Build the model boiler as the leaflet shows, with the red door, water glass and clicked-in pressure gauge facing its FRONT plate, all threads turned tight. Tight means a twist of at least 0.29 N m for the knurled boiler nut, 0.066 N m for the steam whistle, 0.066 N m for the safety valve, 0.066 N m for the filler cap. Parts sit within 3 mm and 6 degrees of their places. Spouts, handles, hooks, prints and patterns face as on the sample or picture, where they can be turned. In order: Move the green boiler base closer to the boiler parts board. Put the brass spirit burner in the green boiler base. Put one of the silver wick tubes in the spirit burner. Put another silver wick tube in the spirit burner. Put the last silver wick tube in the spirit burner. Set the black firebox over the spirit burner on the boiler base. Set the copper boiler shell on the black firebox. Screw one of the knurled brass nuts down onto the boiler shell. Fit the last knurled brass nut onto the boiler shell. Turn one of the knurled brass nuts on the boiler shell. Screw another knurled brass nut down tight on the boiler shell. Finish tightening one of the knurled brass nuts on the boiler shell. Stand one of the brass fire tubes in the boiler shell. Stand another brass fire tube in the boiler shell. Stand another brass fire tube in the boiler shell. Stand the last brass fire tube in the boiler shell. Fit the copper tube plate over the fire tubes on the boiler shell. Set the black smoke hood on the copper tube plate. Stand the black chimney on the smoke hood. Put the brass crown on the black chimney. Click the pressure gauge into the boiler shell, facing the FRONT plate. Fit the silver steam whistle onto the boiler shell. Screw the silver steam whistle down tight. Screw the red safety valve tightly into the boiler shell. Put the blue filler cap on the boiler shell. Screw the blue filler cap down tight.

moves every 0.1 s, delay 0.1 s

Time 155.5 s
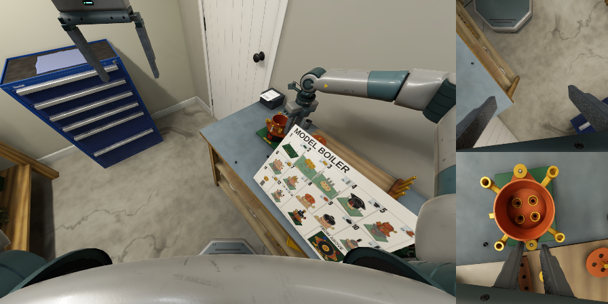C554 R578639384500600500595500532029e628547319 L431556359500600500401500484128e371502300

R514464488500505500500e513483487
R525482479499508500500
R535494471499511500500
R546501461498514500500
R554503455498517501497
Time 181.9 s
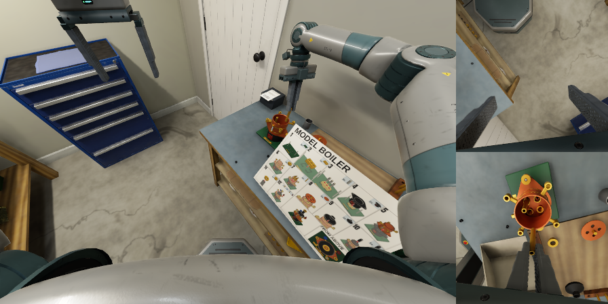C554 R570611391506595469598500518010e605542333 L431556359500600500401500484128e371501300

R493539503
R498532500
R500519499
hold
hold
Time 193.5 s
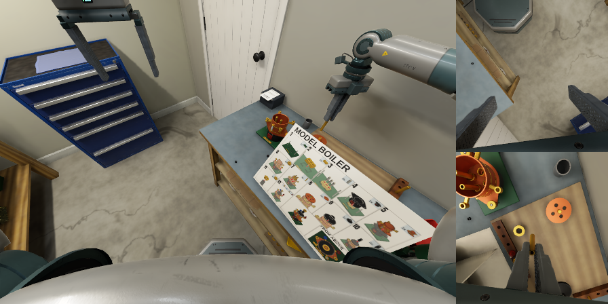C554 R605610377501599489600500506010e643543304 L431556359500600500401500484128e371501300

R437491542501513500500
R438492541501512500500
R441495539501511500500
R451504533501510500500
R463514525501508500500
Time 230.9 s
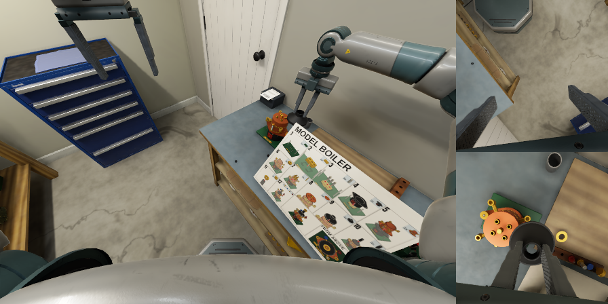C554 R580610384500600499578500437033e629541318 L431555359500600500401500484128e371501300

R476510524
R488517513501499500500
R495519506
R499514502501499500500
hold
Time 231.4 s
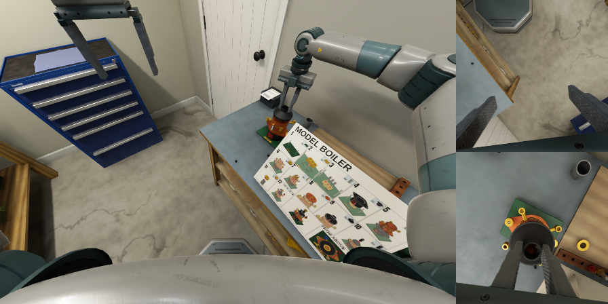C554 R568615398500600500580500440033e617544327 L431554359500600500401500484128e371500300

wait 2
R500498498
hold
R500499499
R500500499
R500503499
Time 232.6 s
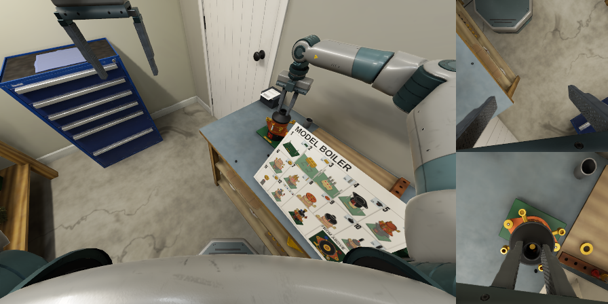C554 R568619398500600500580500440033e616546328 L431554359500600500401500484128e371500300

hold
hold
R500499499500500500514
hold
hold
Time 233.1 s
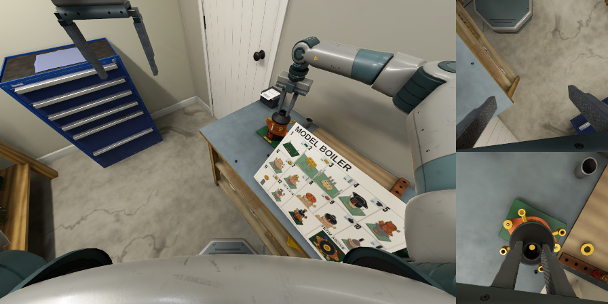C554 R568620398500600500580500440033e616547327 L431554359500600500401500484128e371500300

hold
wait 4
R501500498
hold
hold
hold
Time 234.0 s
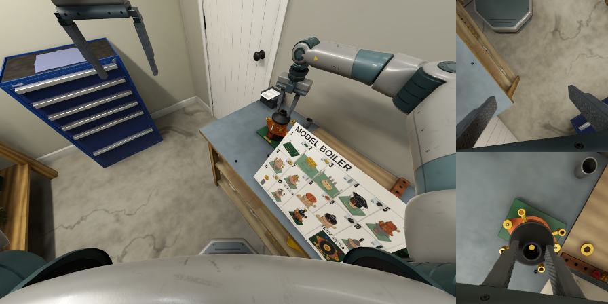C554 R568620398500600500580500440047e617547327 L431554359500600500401500484128e371500300

R501489497
R503479494
R509474487
R516476477500499500500
R526484462500497500500
R534493449500496500497
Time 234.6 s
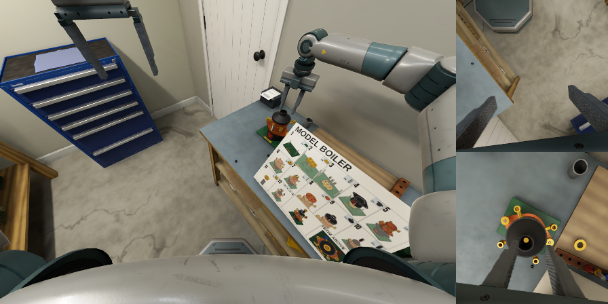C554 R571613394500600500581500441047e621543324 L431555359500600500401500484128e371500300

R540501440500496500500e550500457
R543506437499496501500e550503451
R544511435499496501500e548504446
R543514435499495500500
R543514435499495500500
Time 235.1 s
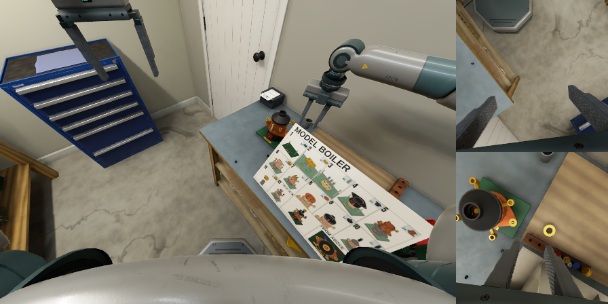C554 R586614372500600501584501445044e644544303 L431555359500600500401500484128e371501300

R543515435498495500500
R543516435498496500500
R543516435499496500497
R542516436499496500497
R542517436499495500500
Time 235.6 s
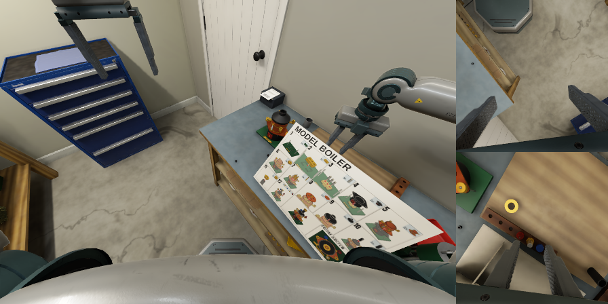C554 R608621340500600501588500452041e661548273 L431554359500600500401500484128e371500300

R542518436499495500500
R542519437500496500500
R541519437500496500500
R540519439500496499500
R535517445499496499500e495499436 Le501499502
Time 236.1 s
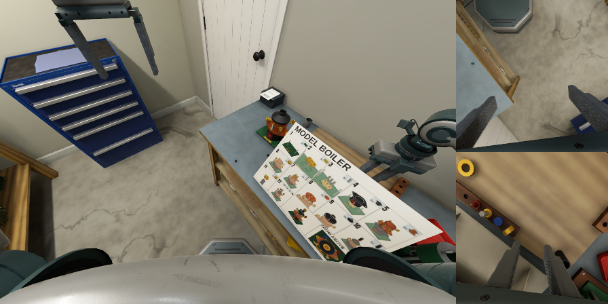C554 R628630311500600501591501459041e668550236 L431554360500600500401500484128e371501301

R529515456499497500500e493501450
R518514471
R510515483500499500500
R504510492
hold
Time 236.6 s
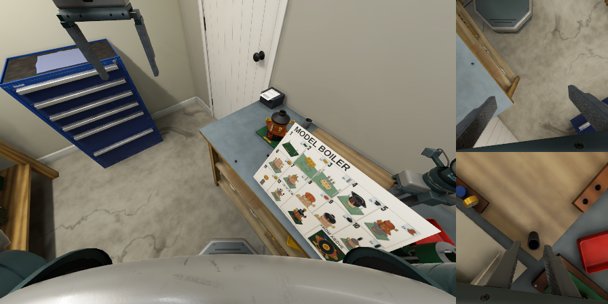C554 R639637294499600500593501463041e666551215 L431555360500600500401500484128e371501302

hold
hold
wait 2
R498499500
hold
R498499500
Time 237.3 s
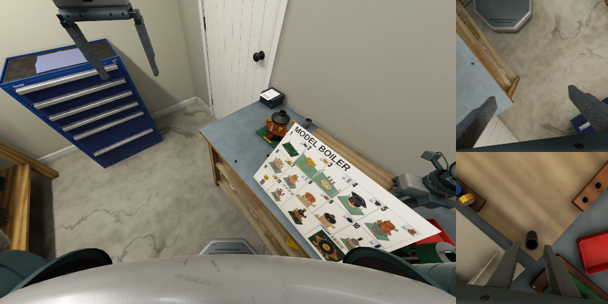C554 R640639293500600500593500463041e666551214 L431555360500600500401500484128e371501301

hold
hold
hold
R500507500
R500515500
R500521500
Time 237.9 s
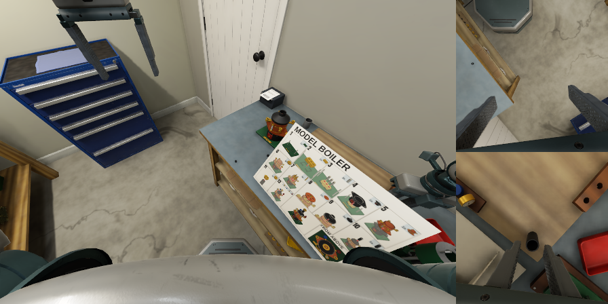C554 R640641293500600500593500463041e666551214 L431555360500600500401500484128e371501301

R500521499
R499520498
R499517499
R499511499
hold
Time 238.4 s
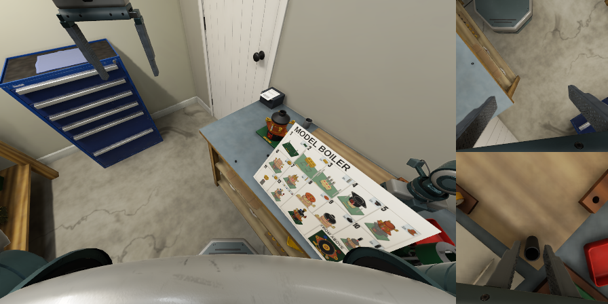C554 R640650293500600500593500463041e666550218 L431555360500600500401500484128e371501301

hold
R499499499500500500460
hold
hold
hold
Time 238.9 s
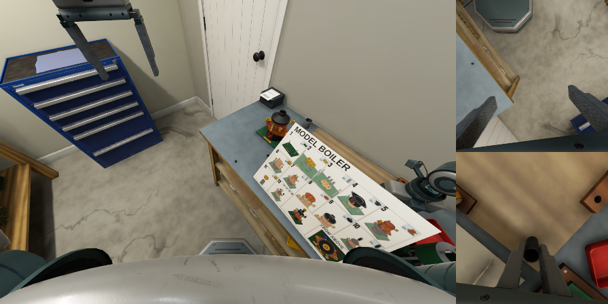C554 R640651293500600500593500463025e667550219 L431555360500600500401500484128e371501301

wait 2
R499489500
R498478501
R495466506500499499500
R490460513e501503507
R481462525500498500500
R473467537
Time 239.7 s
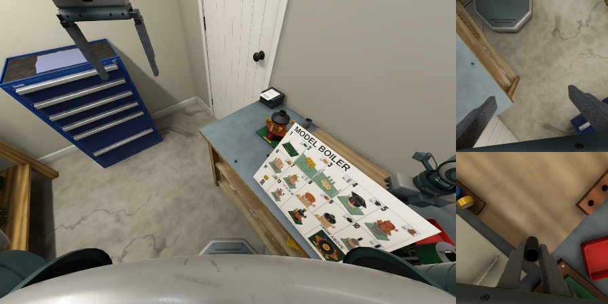C554 R638641295500600500593500464025e666550218 L431555360500600500401500484128e371501301

R466473548500498500500
R462475554500498500500
R459476557500497500500
R458476558500497500500
R458476558500497500500e487493578 Le501500501
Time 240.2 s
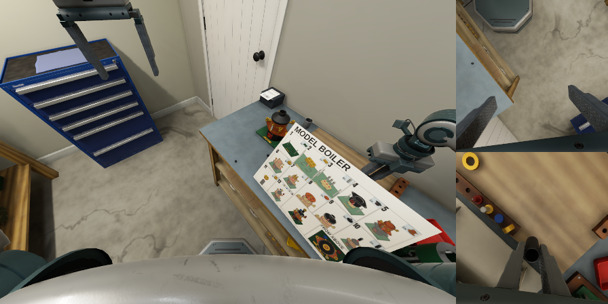C554 R624628316500600500594500467025e668550244 L431555360500600500401500484128e371501301

R458475557501497500500e482490575
R459475557501497500500
R459476557501497500500
R459476558
R459475558501498500500
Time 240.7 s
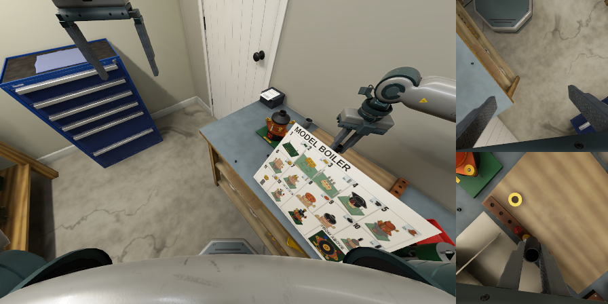C554 R605618343500600500596500471025e659547278 L431555359500600500401500484128e371501301

R458475558501497500500e461485562
R458476557501497500500
R459478557501497500500
R459481558501497500500
R458485559501497500500
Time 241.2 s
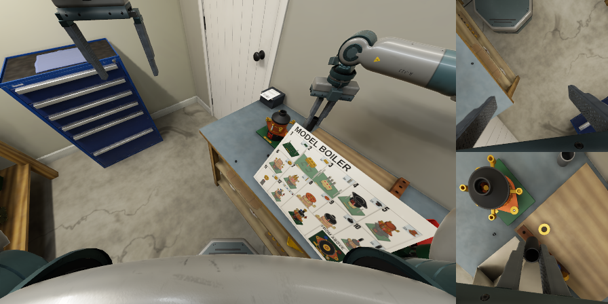C554 R586607370500600499597500475025e642541306 L431555359500600500401500484128e371500300

R459490557501497500500
R466495548
R474500537501498499500
R484506523
R492511511
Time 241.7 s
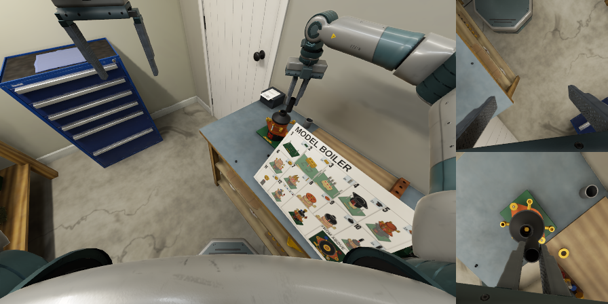C554 R570603394500600499598500479025e619539325 L431555359500600500401500484128e371500300

R498509504
hold
hold
hold
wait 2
R501499498
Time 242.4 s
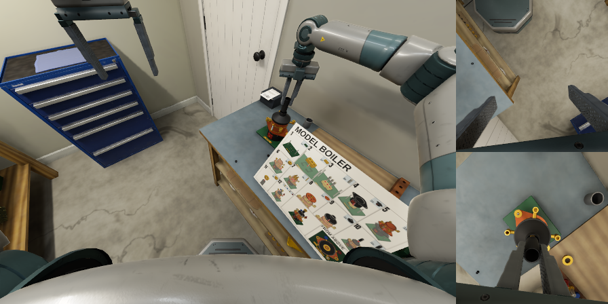C554 R567607398500600500598500480025e616540328 L431555359500600500401500484128e371500300

R502499497
hold
hold
R500499499
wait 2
R500500499
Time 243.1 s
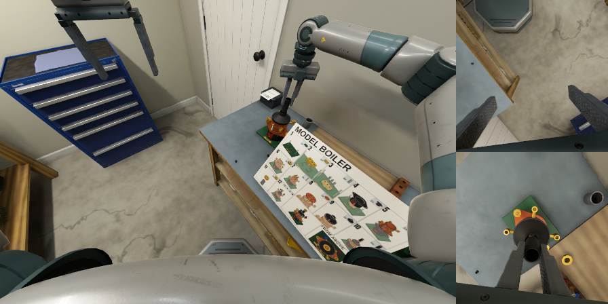C554 R568607398500600500598499480025e616541327 L431555359500600500401500484128e371500300

R499502499
R499505499
R500507499
R500507499
R500506498
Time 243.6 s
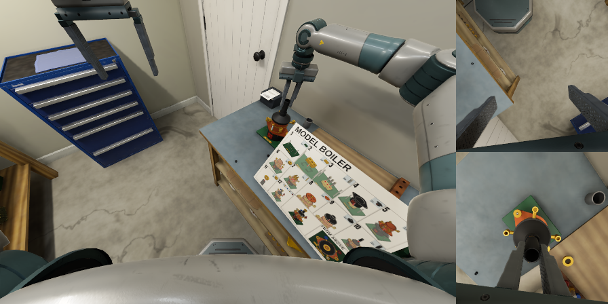C554 R567609398501600500598499480025e616542328 L431555359500600500401500484128e371500300

R500506498
R500506498
R500507499
R500507499
hold
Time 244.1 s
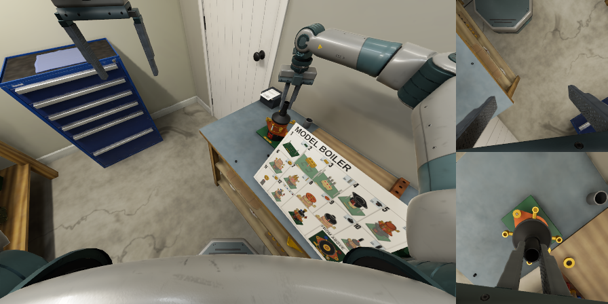C554 R567612398500600500598500480025e616543328 L431555359500600500401500484128e371500300

hold
R500506499500500500500
hold
hold
R500502499
R500499499500500500515
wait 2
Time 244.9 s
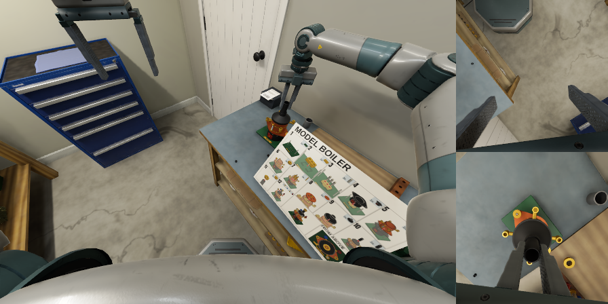C554 R567612398500600500598500480037e616543328 L431555359500600500401500484128e371501300

R501497498
hold
hold
R500499499
hold
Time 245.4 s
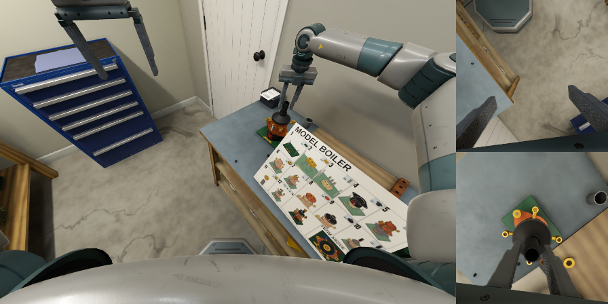C554 R568611398500600500598500480040e616543327 L431555359500600500401500484128e371500300

hold
hold
R500489498
R501479497
R504470494500499500500e501484498
R509469489500498500504e507484494
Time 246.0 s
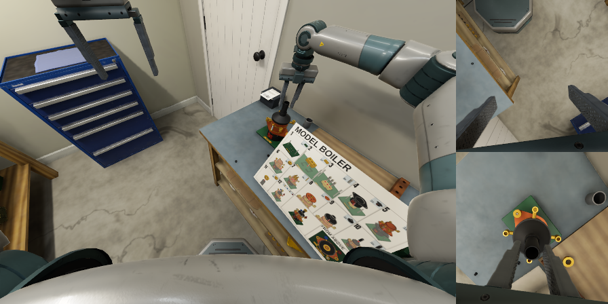C554 R568608397500600500598500480040e617541327 L431555359500600500401500484128e371500300

R518478481500497500500e518490487
R525491472500496500500e528497480
R532508466500496500500
R534522463500495500504
R533536464499495501500
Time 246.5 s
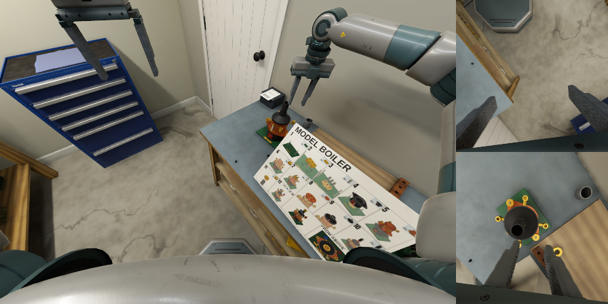C554 R576602389501600501599500485044e627538320 L431555359500600500401500484128e371501300

R530545468499495500500
R526551471499496500500
R523553474500496500504
R521554475500496500500
R520555477500497500500e514521483
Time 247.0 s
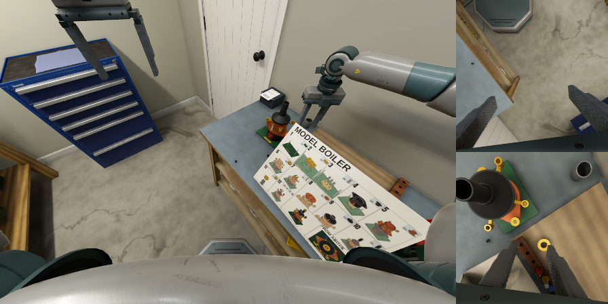C554 R588619376500600500600500491052e641548307 L431555359500600500401500484128e371501300

R519556478500497500500
R518553480500497500500
R513544485
R507533491
R503518496
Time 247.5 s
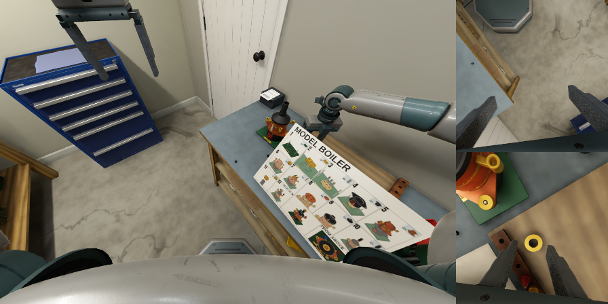C554 R597645366500600500600500496052e647558299 L431555359500600500401500484128e371501300

hold
R499500499
hold
hold
hold
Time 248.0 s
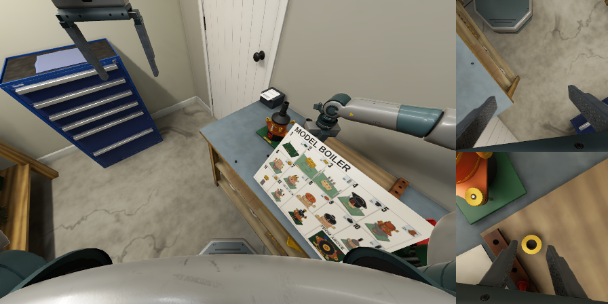C554 R599652365500600500600500497052e647560299 L431555359500600500401500484128e371501300

hold
hold
R499498500
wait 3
R499506499
R499514499500499500500
R500519499
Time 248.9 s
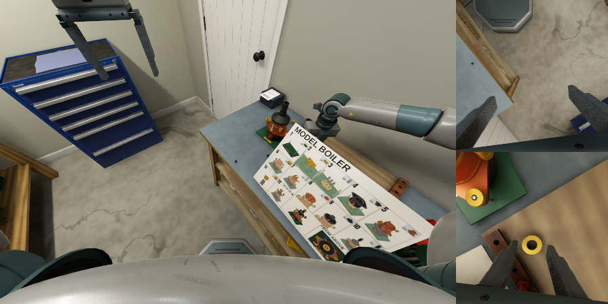C554 R598652365500600500600500497052e647560299 L431555359500600500401500484128e371501300

R500517500
R500510500
hold
hold
R500499499500500500460
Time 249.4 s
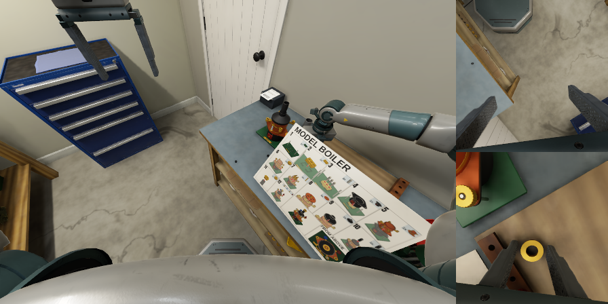C554 R598659365500600500600500498052e646563300 L431555359500600500401500484128e371501300

R500499499500500500460
R499499499500500500460
R499499499500500500490
R499499499500500500490
R500499499500500500490
hold
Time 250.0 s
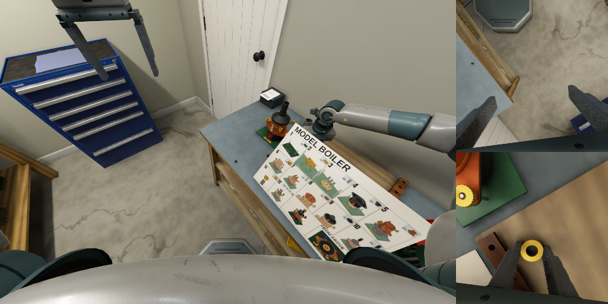C554 R598659365500600500600500498038e646563300 L431555359500600500401500484128e371501300

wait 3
R499489499
R498478501
R494461505
R490450509500499500500e496478509
R485443514500498500500
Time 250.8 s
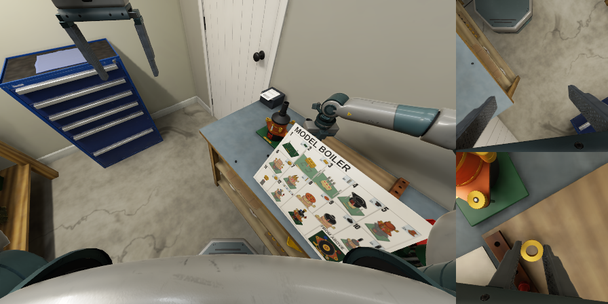C554 R597650366500600500600500498038e646561300 L431555359500600500401500484128e371501300

R483441517500497500500
R481442518500497500500
R480443520500497500500
R479444521500496500500
R477445523500496500500
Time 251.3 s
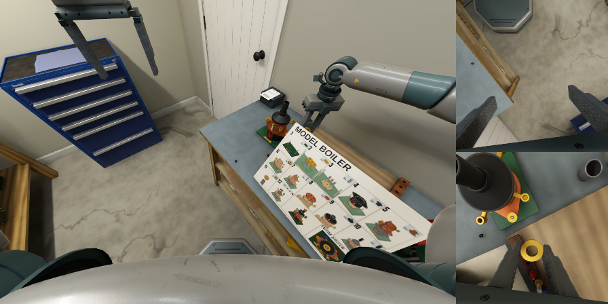C554 R590626374500600500600500502038e642549306 L431554359500600500401500484128e371500300

R475447524500496500500e472476527
R472450527500496500500e468475528
R469458532500495500500
R466468535501495499500
R467480533501495499500
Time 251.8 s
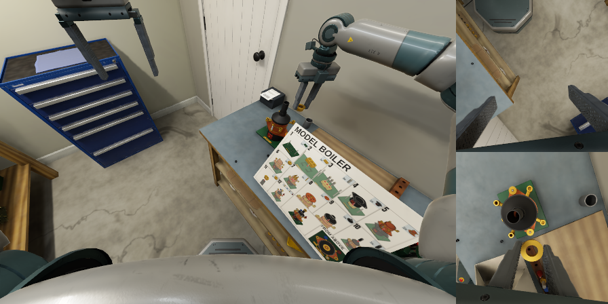C554 R579603386500600500600501508038e629539318 L431555359500600500401500484128e371500300

R473491528501496500500
R483503518501497500500
R491510509
R497509503
hold
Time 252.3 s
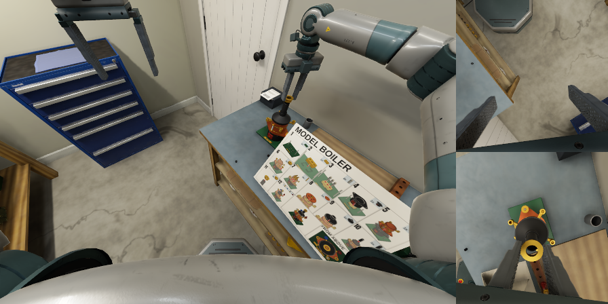C554 R568601398500600500599500514038e616537327 L431555359500600500401500484128e371500300

hold
hold
R500501498
R500502498
R500505498
R500506499
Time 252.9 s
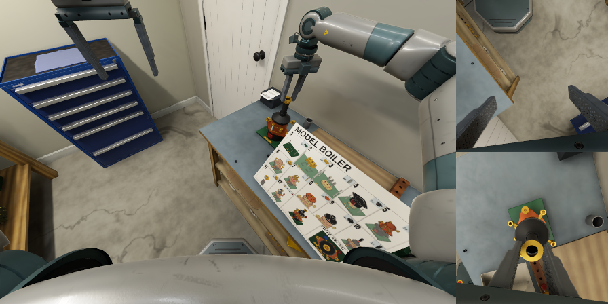C554 R567602398500600500599500514038e616538327 L431555359500600500401500484128e371500300

R500507499
R500506499
R500507498
R500507498
hold
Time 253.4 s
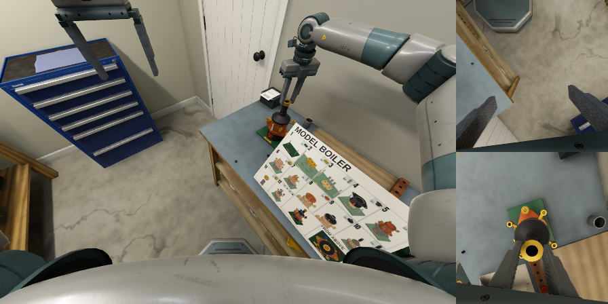C554 R567605398500600500599500514038e616540327 L431555359500600500401500484128e371500300

hold
hold
R501502499
R500499499499500500516
hold
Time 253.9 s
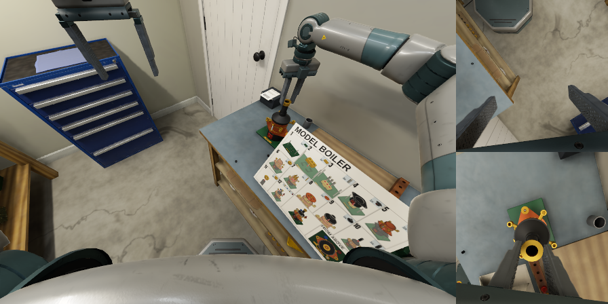C554 R567605398500600500599500514038e616540328 L431555359500600500401500484128e371501300

R500498498
hold
R501497498
hold
hold
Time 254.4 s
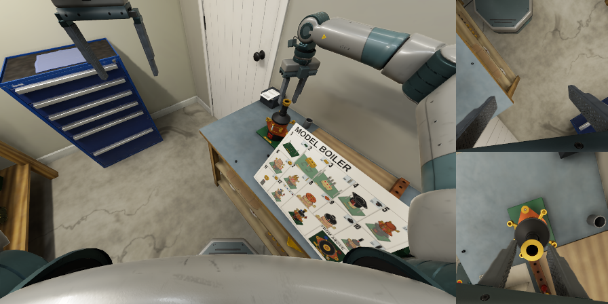C554 R567605398500600500599500514054e616540327 L431555359500600500401500484128e371500300

hold
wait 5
R501499498
hold
hold
hold
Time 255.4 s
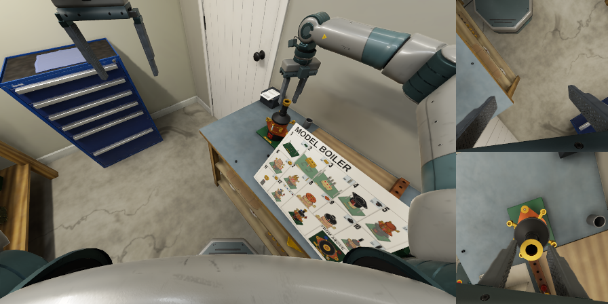C554 R568605398500600500599500514054e616540327 L431555359500600500401500484128e371500300

R501490498
R502480495
R506474489501499500500
R510476480500498500497
R518486467500497500500
R526496455500497501500
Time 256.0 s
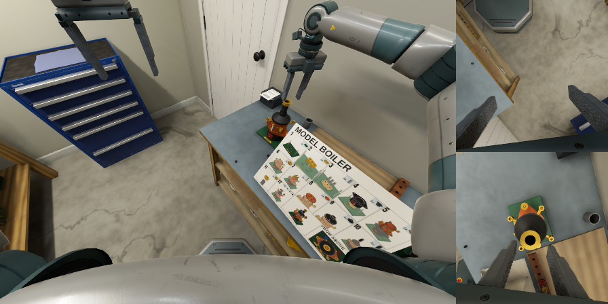C554 R569598395501600501599499515054e619536325 L431555359500600500401500484128e371500300

R532507445499496501500e547504462
R536514439499495501497
R537521436499495500500
R536524436499495500500
R536526436499495500500
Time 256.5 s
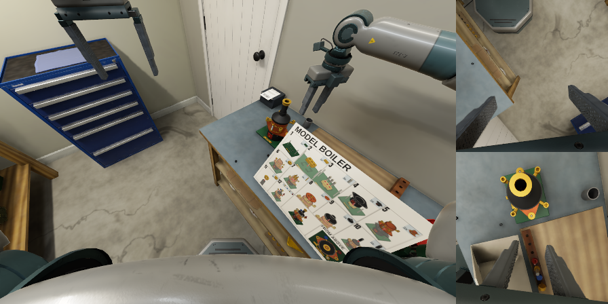C554 R583600371500600501598500522048e640538307 L431555359500600500401500484128e371500300

R535527436499495500496
R536527436499496500500
R535527436499496500500
R535526438499495500500e527510437
R532527441499495500497
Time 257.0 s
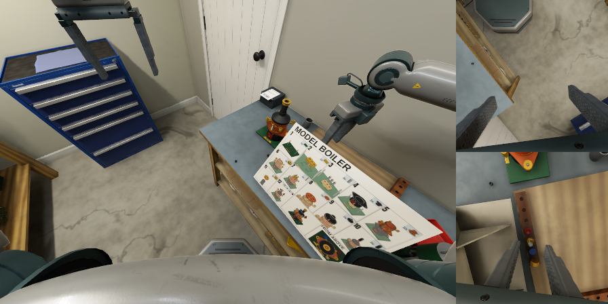C554 R598611345500600501596500529044e659546280 L431555359500600500401500484128e371500300

R527530452499496500500
R520536462
R512544477
R506550487500499500500
R502546495500499500500
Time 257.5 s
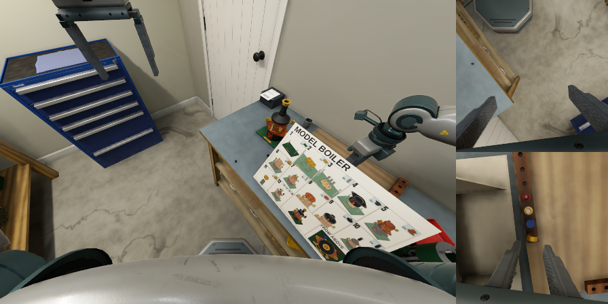C554 R612629322500600500594500534041e666551258 L431555360500600500401500484128e371501301

R500535497
R500519498
hold
hold
hold
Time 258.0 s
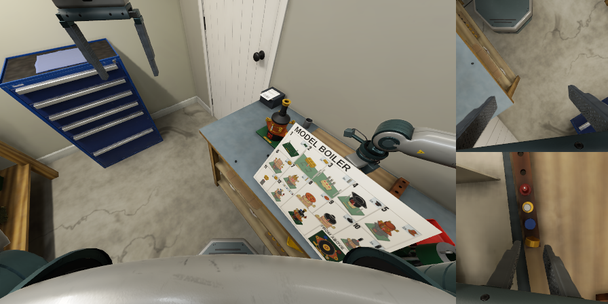C554 R612643321500600500594500535041e666553258 L431555360500600500401500484128e371501301

R499499500
hold
hold
R498499500
hold
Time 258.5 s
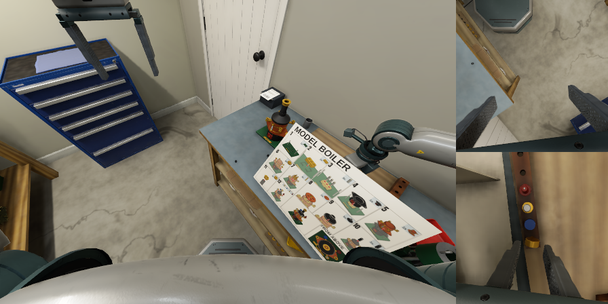C554 R612643321500600500594500535041e666554258 L431555360500600500401500484128e371501301

hold
hold
R500504500500502500500
R500510500500504500500
R500516500500504500500
R500519499500503500500
